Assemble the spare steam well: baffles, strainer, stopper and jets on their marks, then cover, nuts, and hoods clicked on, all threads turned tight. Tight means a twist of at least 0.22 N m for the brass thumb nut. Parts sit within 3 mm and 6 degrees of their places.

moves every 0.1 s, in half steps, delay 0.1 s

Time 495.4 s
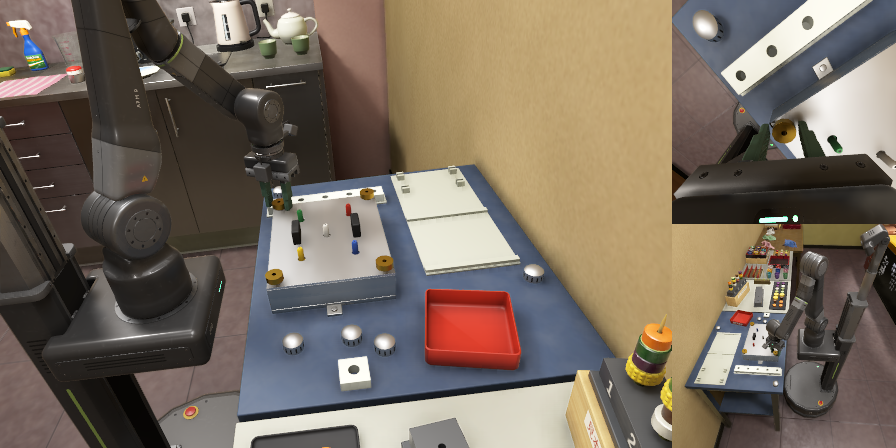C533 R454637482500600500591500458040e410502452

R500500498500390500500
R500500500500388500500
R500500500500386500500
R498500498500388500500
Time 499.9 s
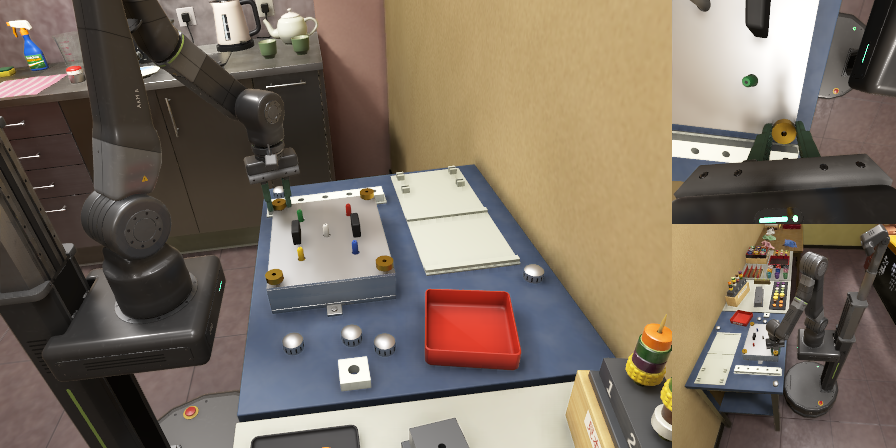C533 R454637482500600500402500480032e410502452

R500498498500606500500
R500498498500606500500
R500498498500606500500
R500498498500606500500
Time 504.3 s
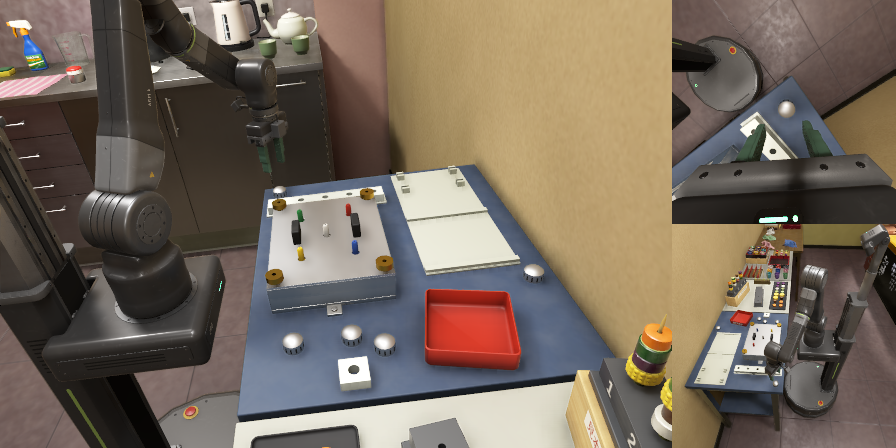C533 R446634526500600499545501589052e409508471

R500552500502500500500
R501528496
hold
R500502498
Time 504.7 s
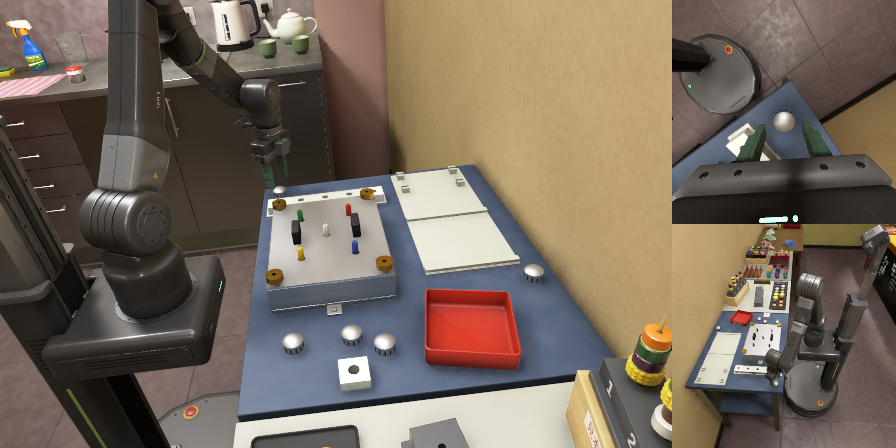C533 R446644527500600500545500589052e412513481

hold
hold
hold
R498518498
R498534500
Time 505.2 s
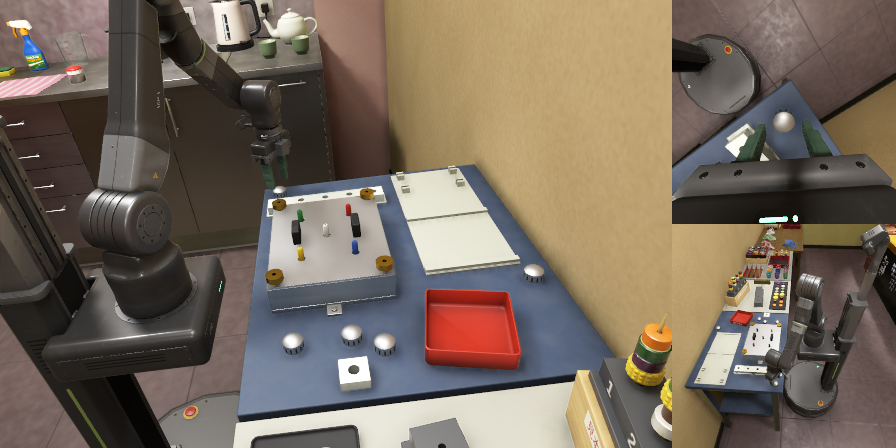C533 R446645527500600500545500589052e412513481

R498540500
R500532500500500500460
R500520498500500500460
R500506498500500500460
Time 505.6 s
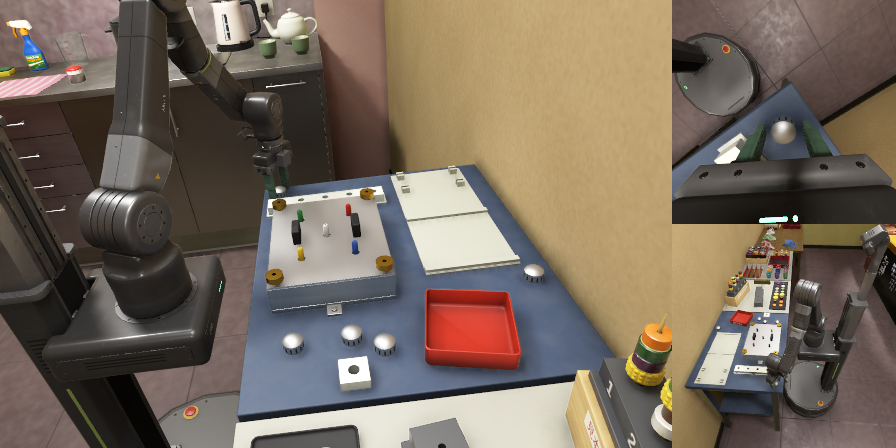C533 R446653527500600500545500589051e414517486

R498500498500500500460
hold
R500500498
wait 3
R500480498
R500454498
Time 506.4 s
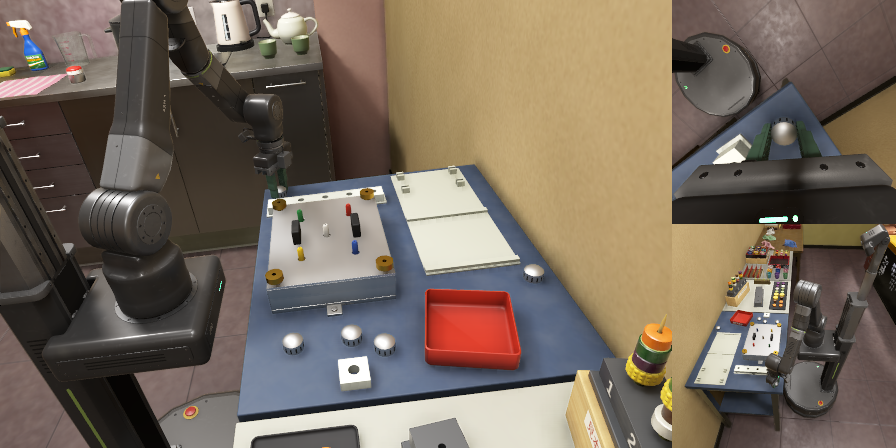C533 R446653527500600499545501589034e414517487

R501424494
R502404488
R511404465
R521420438
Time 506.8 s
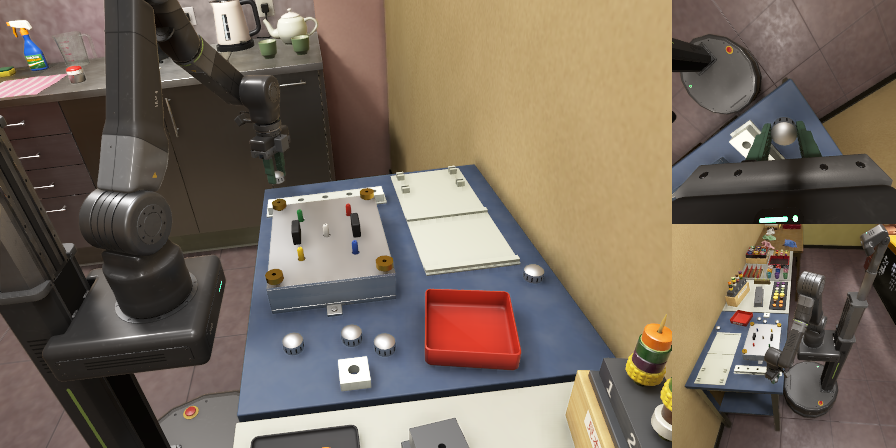C533 R447639526500600500545500589034e411511476

R529452413
R534480400
R537494394
R538498392
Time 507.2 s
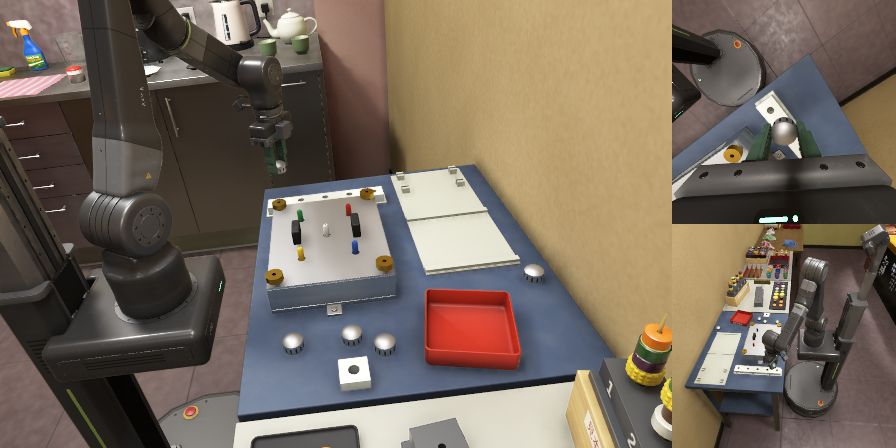C533 R451627512500600500545500589034e409504460

R536500390
R536500392
R537500394
R537500398
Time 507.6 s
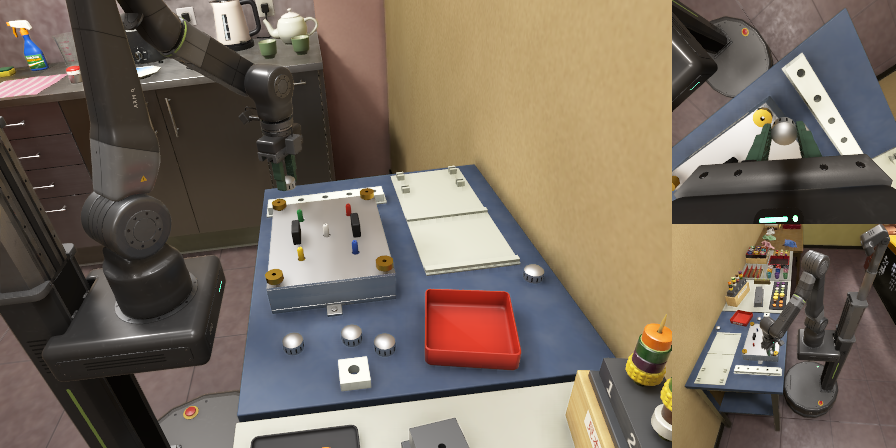C533 R460627487499600500545500589034e409502449

R528500419
R518500444
R510502471
hold
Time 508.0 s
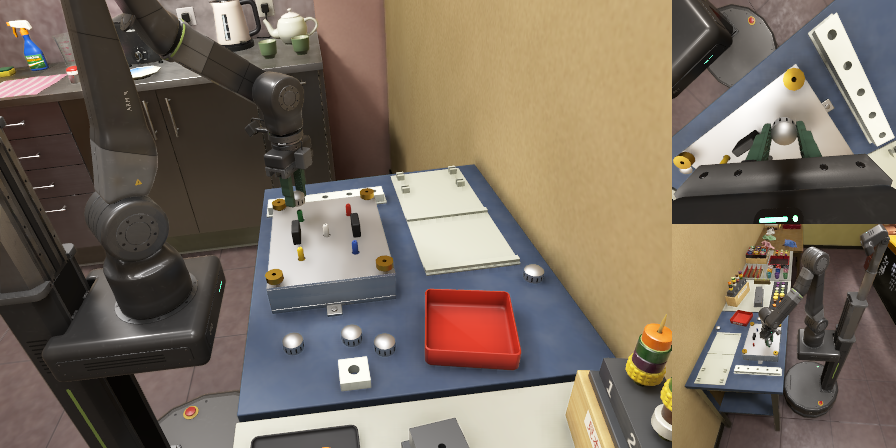C533 R466627469500600500545500589034e409501443

hold
hold
hold
R498512500
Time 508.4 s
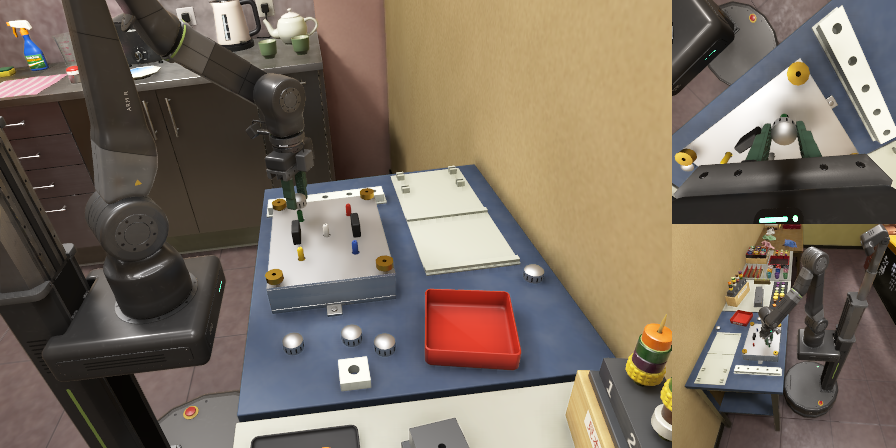C533 R467627468500600500545501589034e409501443

R498522500
R500526500
R500526498
R498526498
